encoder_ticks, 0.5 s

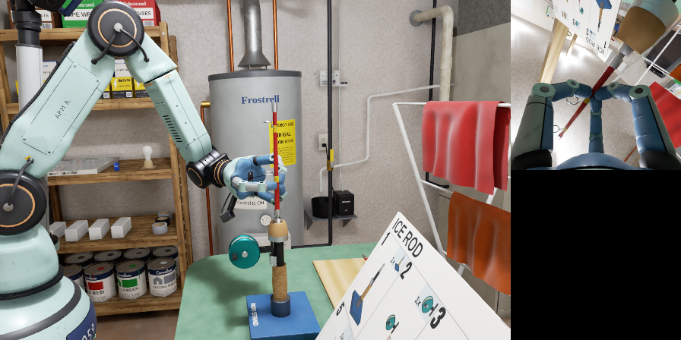R joints -20 24 127 -103 86 66, 493 -72 1160, 56 -83 -1, 83 56 -1, 3, tips 0 -15 132, 6 4 132, -5 3 131. Torso joints 305. Base. Camera 374 -742 1319, 11 98 -19, 99 -11 -4
1816,2320,3489,876,3024,2794,3,0,-15,132,6,4,132,-5,3,131,305,0,0,2048

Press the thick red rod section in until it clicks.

1812,2408,3298,1077,3128,2694,0,0,-5,126,-6,-4,120,8,-4,121,305,0,0,2048
